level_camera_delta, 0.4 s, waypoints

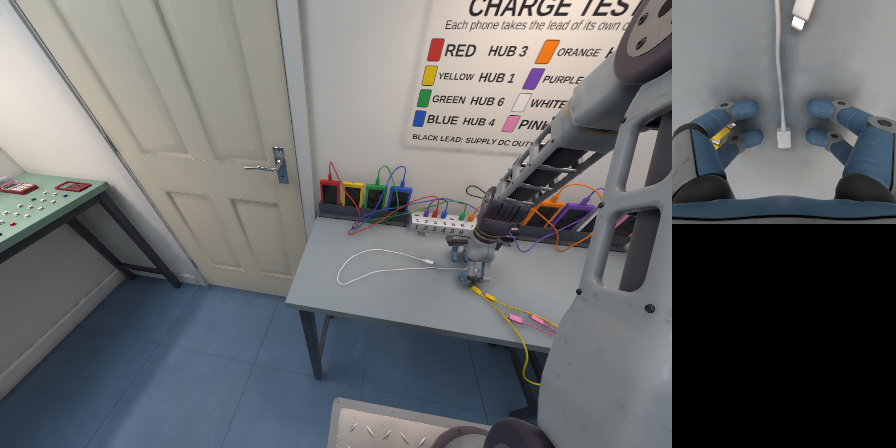R 388 567 411, 0 100 0, 8 0 100, 47, tips 18 -32 131, 18 31 131, -18 32 130, -18 -32 130. Base. Head 9 42. Camera 1415, 0 67 74, 100 0 0

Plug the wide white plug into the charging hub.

R500490500500500500501t500501499i500500500m500499500r500501500 B500500500 E500500
